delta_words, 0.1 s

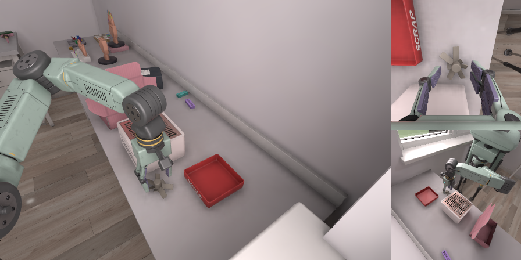R -104 485 365, -1 100 0, -83 -1 -56, 64. Camera 534, 1 64 77, 100 -2 0

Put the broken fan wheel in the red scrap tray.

R down 12 close 38
